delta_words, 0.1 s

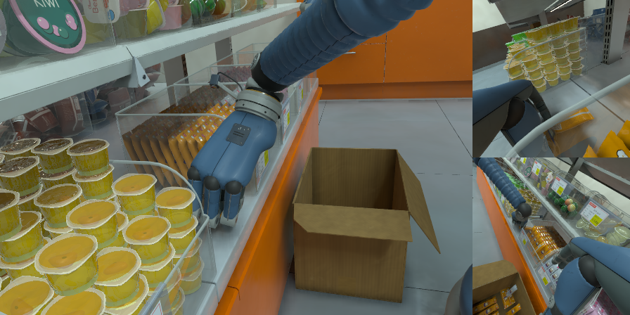R 287 101 1093, 0 100 0, -95 0 -31, 154, tips 26 -17 196, 37 167 198, 7 168 200, -22 168 194. L -89 391 639, -24 97 10, 40 0 92, 5, tips 29 -51 176, 32 -94 178, 11 -70 115, -18 -65 102. Camera 395, -4 38 92, 100 9 0

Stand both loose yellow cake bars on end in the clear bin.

R right 0t500500500i500500500m500500500r500500500 L right 2 up 4 near 2 tipaway 0 close 3t500499499i500502499m500500495r500500495
